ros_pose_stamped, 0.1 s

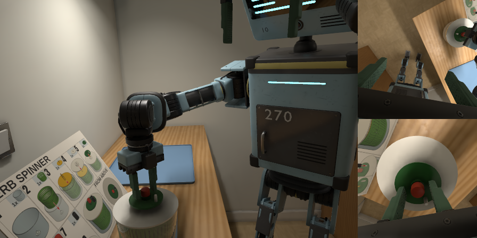R 576 -226 160, 0 1 -100, -99 11 0, 44. L 485 30 530, 1 0 -100, 0 -100 0, 110. Base. Camera 915 214 493, -72 -65 -25, -66 75 -5
right_pose: {position: {x: 0.5756, y: -0.2260, z: 0.1598}, orientation: {x: -0.665, y: 0.746, z: 0.002, w: 0.005}}
right_gripper: {position: 0.0436}
left_pose: {position: {x: 0.4853, y: 0.0303, z: 0.5305}, orientation: {x: 1.000, y: 0.000, z: 0.005, w: 0.000}}
left_gripper: {position: 0.1100}
base: {forward: 0.0000, left: 0.0000, turn_left: 0.000}

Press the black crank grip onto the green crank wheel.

right_pose: {position: {x: 0.5757, y: -0.2260, z: 0.1652}, orientation: {x: -0.665, y: 0.746, z: 0.003, w: 0.004}}
left_pose: {position: {x: 0.4855, y: 0.0303, z: 0.5302}, orientation: {x: 1.000, y: 0.000, z: 0.004, w: 0.000}}
base: {forward: 0.0001, left: -0.0001, turn_left: 0.000}
